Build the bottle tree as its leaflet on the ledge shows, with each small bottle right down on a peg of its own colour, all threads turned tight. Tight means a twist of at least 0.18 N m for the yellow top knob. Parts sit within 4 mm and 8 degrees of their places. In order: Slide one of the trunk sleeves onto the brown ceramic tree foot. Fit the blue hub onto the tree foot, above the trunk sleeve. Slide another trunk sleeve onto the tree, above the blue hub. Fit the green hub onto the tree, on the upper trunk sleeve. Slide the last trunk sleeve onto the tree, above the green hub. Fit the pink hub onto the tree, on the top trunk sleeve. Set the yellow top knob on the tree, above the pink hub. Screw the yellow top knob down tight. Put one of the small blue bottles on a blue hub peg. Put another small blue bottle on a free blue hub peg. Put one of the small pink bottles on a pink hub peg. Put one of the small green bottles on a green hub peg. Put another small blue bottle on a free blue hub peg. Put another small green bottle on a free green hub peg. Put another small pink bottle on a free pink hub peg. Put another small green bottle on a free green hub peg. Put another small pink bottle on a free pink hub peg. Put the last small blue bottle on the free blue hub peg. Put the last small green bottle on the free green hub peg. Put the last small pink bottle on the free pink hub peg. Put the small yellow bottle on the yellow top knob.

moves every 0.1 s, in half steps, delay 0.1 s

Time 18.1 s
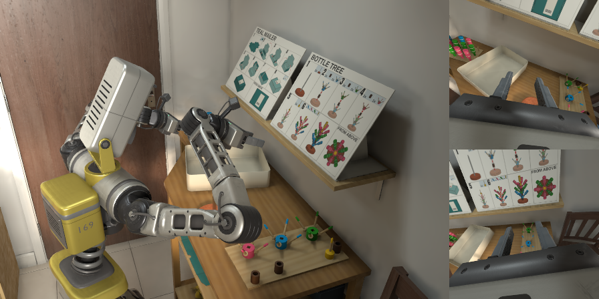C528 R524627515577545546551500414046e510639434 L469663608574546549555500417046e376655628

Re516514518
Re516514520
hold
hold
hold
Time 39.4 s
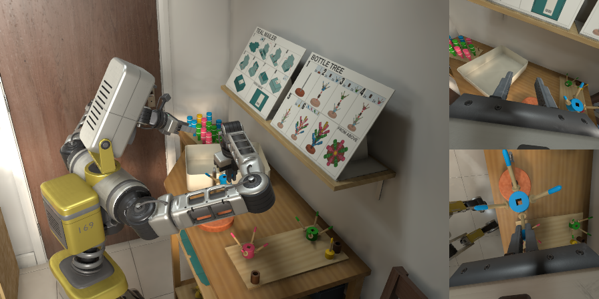C528 R502683555497597525589491544007e520639473 L469663608574546549555500417046e376654628

R459462534503504516500 L500500500
R476476522501502510500
R491488509501502506500
R498496502
hold
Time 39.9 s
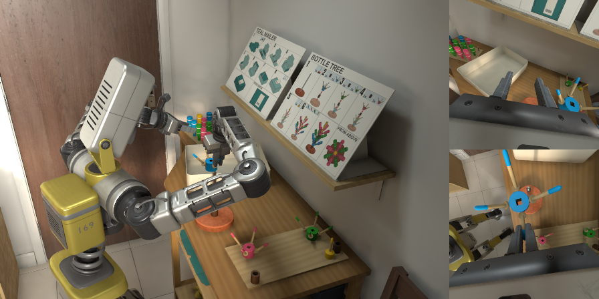C528 R494675562487595527591501541007e519637478 L469663608574546549555500417046e376654628

hold
hold
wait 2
R503502514500500498500
R507502531
R509508549
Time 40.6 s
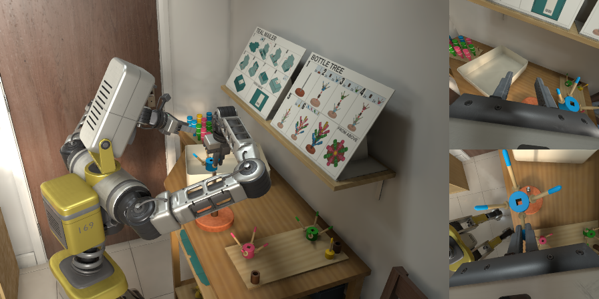C528 R495676564488595527591500541007e518637481 L469663608574546549555500417046e376654628

R511514557
R508522543500502498500
R506530523
R503534506
R502536500
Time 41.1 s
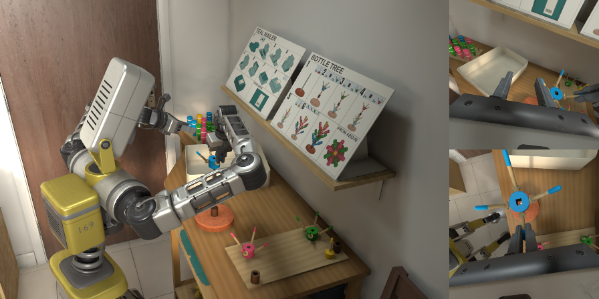C528 R497681574489596527592499540007e518639489 L469663608574546549555500417046e376654628

R500532500
R498526500
R500516500
hold
hold
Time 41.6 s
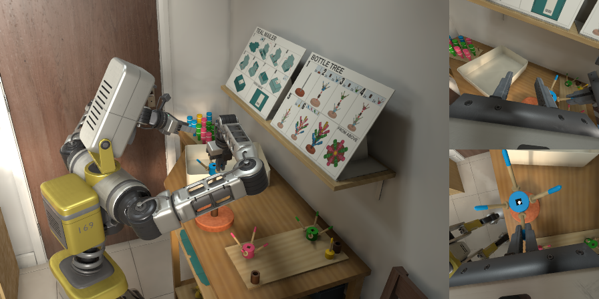C528 R497688574489596527592500540007e519642489 L469663608574546549555500417046e376654628

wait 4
R502498500
hold
hold
hold
R500510500
R500524500e502504498
R502548500e504512500
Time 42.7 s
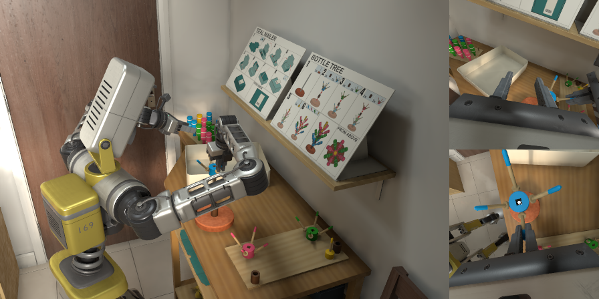C528 R497690574489596527592499540007e519643489 L469662608574546549555500417046e376654628

R502566502
R502580500
R502582500
R502584500
R502584500
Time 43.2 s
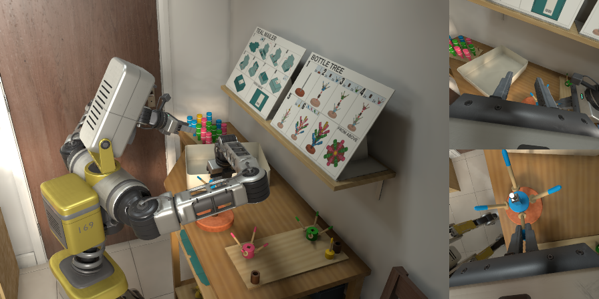C528 R497711574489596527592500540007e521651490 L469663608574546549555500417046e376654628

R500580500
R500572500
R500552500
R502534500500500500515
R502516500
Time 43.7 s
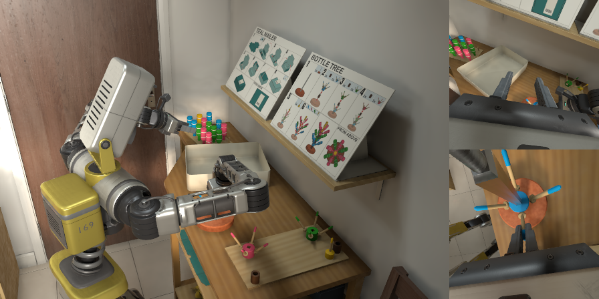C528 R497728574489596527592500540011e521660491 L469663608574546549555500417046e376654628

hold
hold
R498498500
R500488498
R503474494e501480492
R505454486
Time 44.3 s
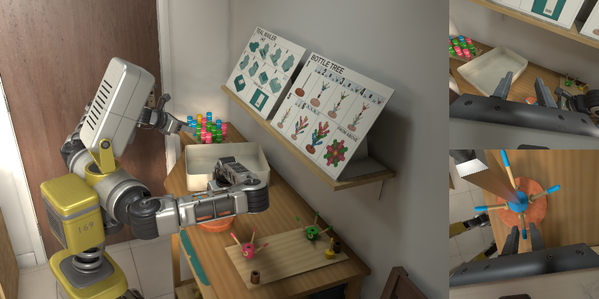C528 R497727574489596527592499540022e521658490 L469663608574546549555500417046e376654628

R508442481500500500524
R512450477500504498500
R515468469498508496500
R525492452499512494500
R533512431501514494500
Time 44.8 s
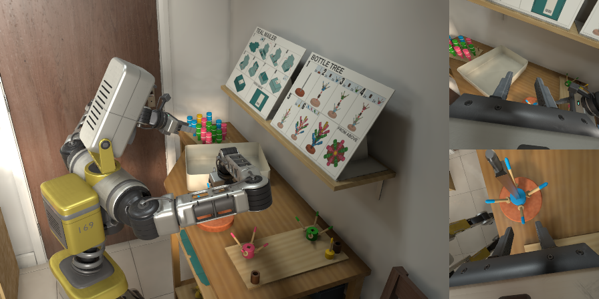C528 R500715567492596527593497536046e523652481 L469663608574546549555500417046e376654628

R538524415503516494500
R539530407503518494500
R537532405504520496500e494512397
R535530405506520499500
R533526403508522501500
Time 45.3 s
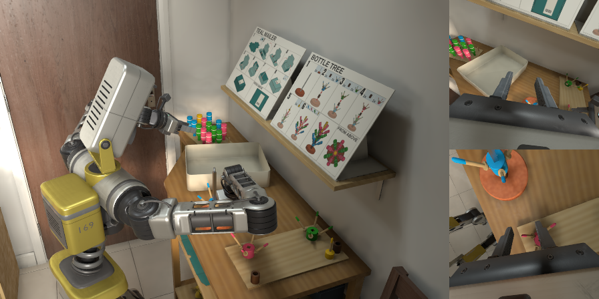C528 R511722543501595531598492520046e522656454 L469663608574546549555500417046e376654628

R529528400508526501500
R527524402510528503500
R529524402512528503500
R531528404514528503500
R531534406514528505500
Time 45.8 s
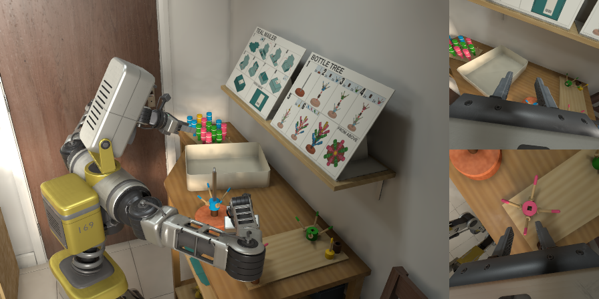C528 R519729517508592539600493495046e507664422 L469663608574546549555500417046e376654628

R530538416511524507500
R531538429510520505500
R523528450506514503500
R515518469504510502500
R507510487
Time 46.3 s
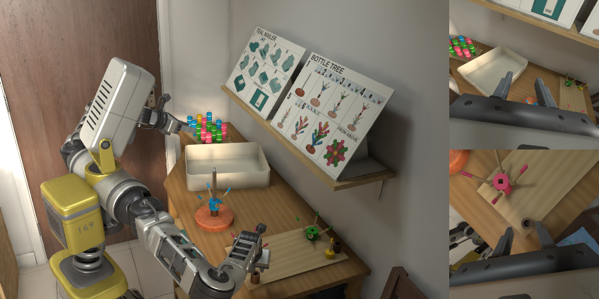C528 R526738498512588546597499476046e493666409 L469663608574546549555500417046e376654628

hold
R500500498
hold
hold
hold
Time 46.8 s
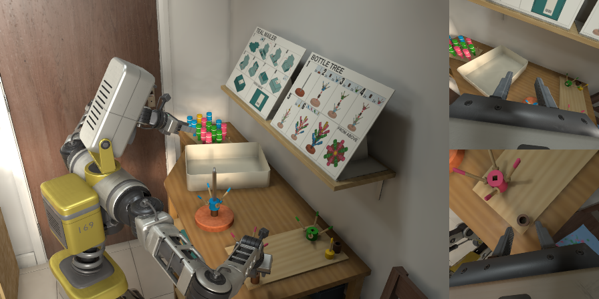C528 R526738497513588546597500474046e492666409 L469663608574546549555500417046e376654628

R501510506
R501522512
R504536518
R506546525
R506540521
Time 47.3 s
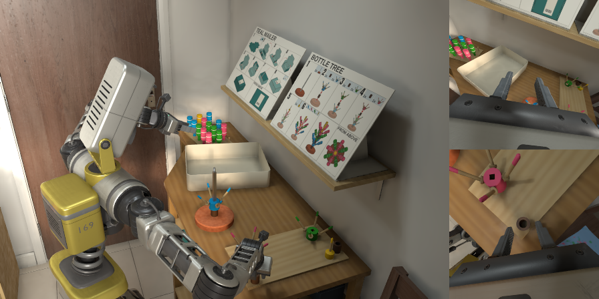C528 R527744500513588546597500474046e496666412 L469663608574546549555500417046e376654628

R503528514
hold
R500504502
hold
R500500500500500500475
hold
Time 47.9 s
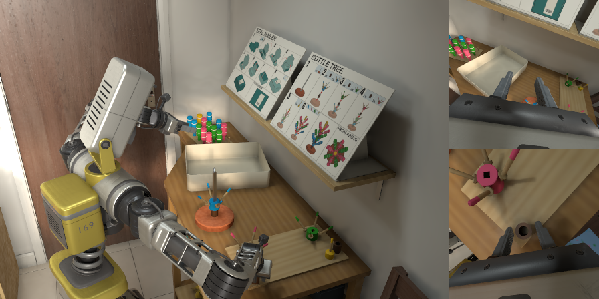C528 R528749503513588546597500474046e502667417 L469663608574546549555500417046e376654628

hold
hold
R500494500
R500482500
R502464502500500498490
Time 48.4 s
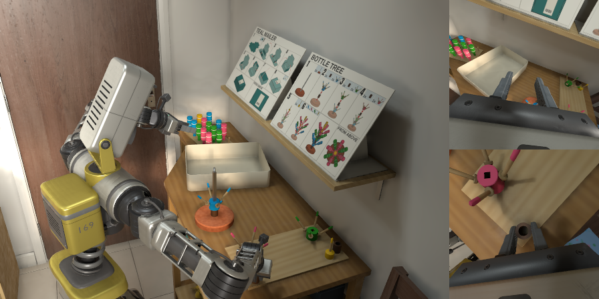C528 R528748503513588546597500474029e501666416 L469663608574546549555500417046e376654628

R502448504498502496500
R495438516497504494500
R487432535495504491500
R479430556495504489500
R471432570497504492500
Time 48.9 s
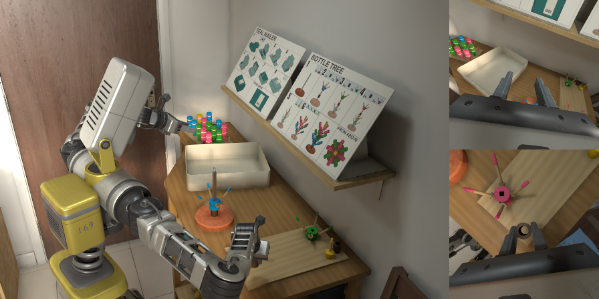C528 R525731510520588543596492472029e502665417 L469663608574546549555500417046e376654628

R469436575499504494500e555480561
R467440577e557472574 Le500496498
R462444581500500498500e555466583
R460448581
R460448583
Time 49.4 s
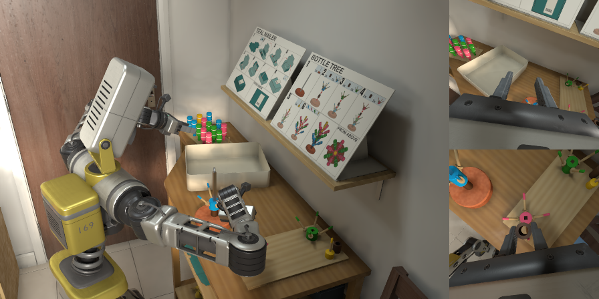C528 R515715531524588542595489470029e517658438 L469663608574546549555500417046e376654628

R460450583
R460452585
R458452584502500502500
R456452584502498504500e505458597
R456454582
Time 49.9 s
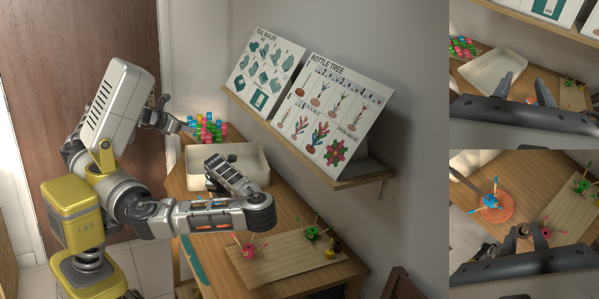C528 R505703552522588542595490470029e522650460 L469663608574546549555500417046e376654628

R456452582502498504500
R456450584503498506500
R459450578505496507500
R462452567505496507500
R471458550503496508500
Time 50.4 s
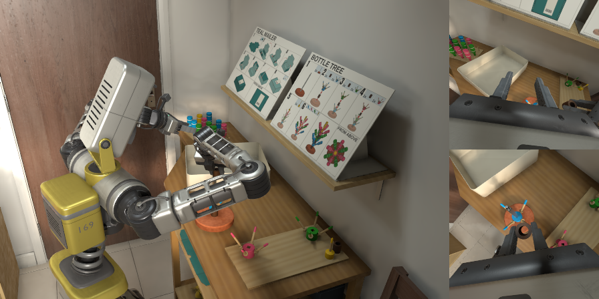C528 R493688575516588545596496473029e519641487 L469663608574546549555500417046e376654628

R481468532503496506500
R490480517504498504500
hold
hold
hold
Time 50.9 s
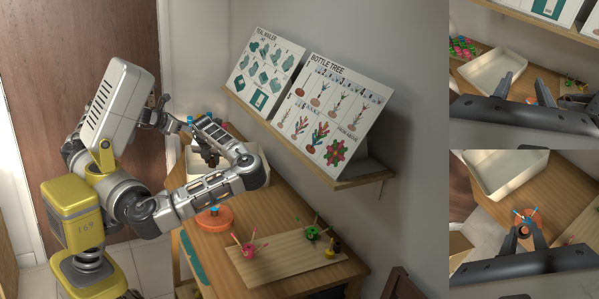C528 R490684580513588546597500474029e517639491 L469663608574546549555500417046e376654628

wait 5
R500502500
hold
hold
hold
R503500510e495494508
R506504525
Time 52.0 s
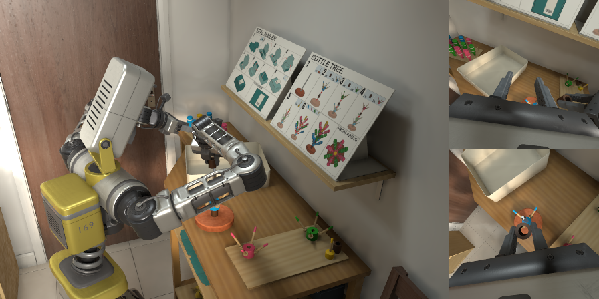C528 R490684580513588546597500474029e517639491 L469663608574546549555500417046e376654628

R507510537498498500500
R508518539
R506526527
R503532510
R502532502
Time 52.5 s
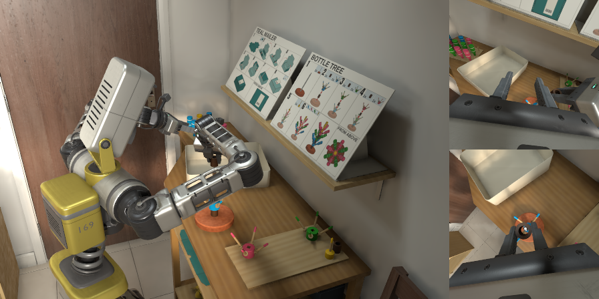C528 R491688588512588545597500475029e516641497 L469663608574546549555500417046e376654628

R500534500
R500536500
R500542498
R500558498
R500572500
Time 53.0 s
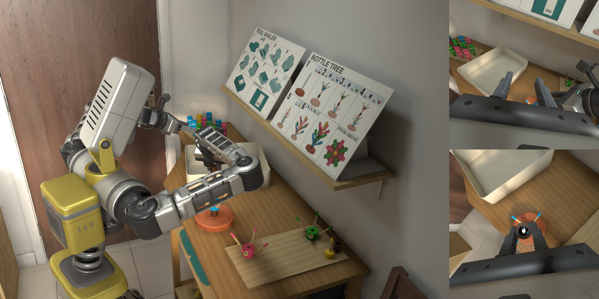C528 R492698588512588546597499475029e517646498 L469663608574546549555500417046e376654628

R500582500e503532508
R500582500
R498580500
R500576500
R500558500
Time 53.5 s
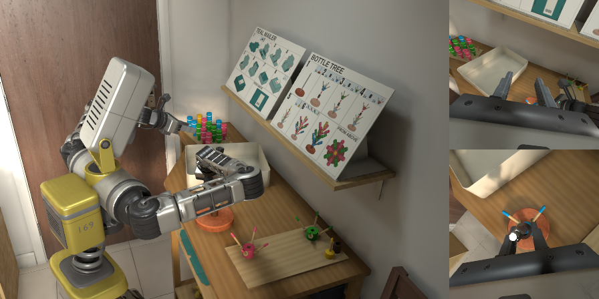C528 R492719588512588546597500475029e518656500 L469663608574546549555500417046e376654628

R500534500500500500511
R500514500
R500504498
R499490494
R497474488
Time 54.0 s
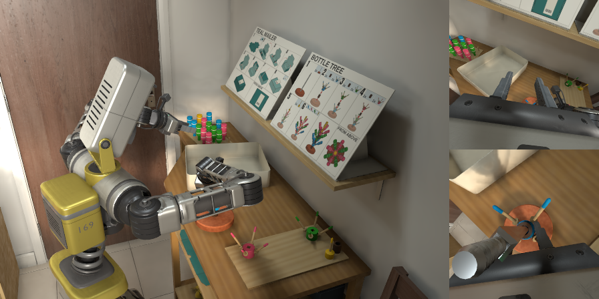C528 R492728588512588546597500475040e518661501 L469663608574546549555500417046e376654628

R494456477
R495444469500500500490
R503448464498498502500
R516460459495496506500e513470451
R543474450493494507500
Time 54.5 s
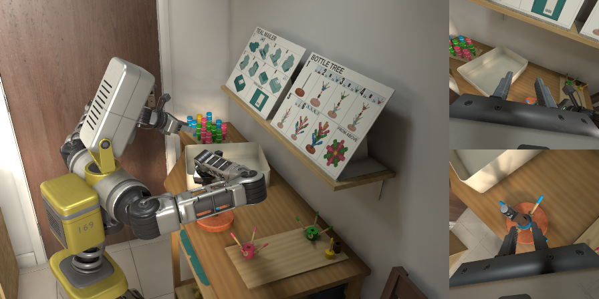C528 R491716580511589545597500476030e520653492 L469663608574546549555500417046e376654628

R568484440493496505500
R584496438496498504500
R590504440498500504500
R593512446
R595518451500502500500
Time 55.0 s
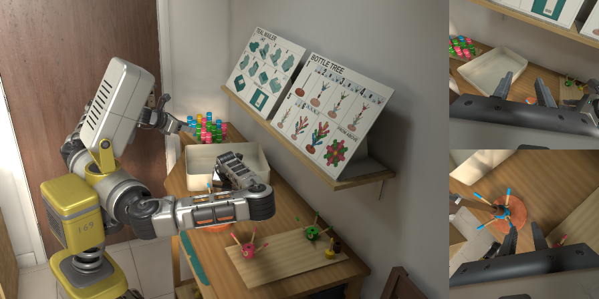C528 R512713564506591542597504478030e524655469 L469663608574546549555500417046e376654628

R597522455500504498500
R598526459500506498500e496510455
R600528463502506498500
R602528465502506498500
R601532467504508496500
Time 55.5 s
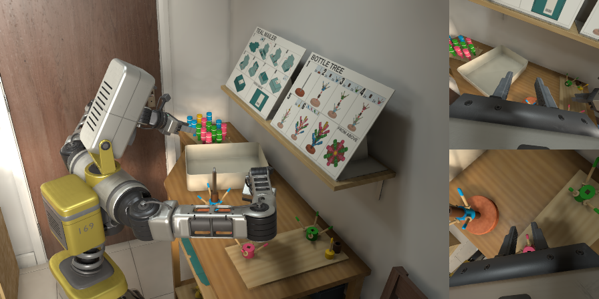C528 R538720553508590543597504474030e523660458 L469663608574546549555500417046e376654628

R601532469505510494500
R601530469505510494500
R601526469507510495500
R595522469507510495500
R585516472507510495500
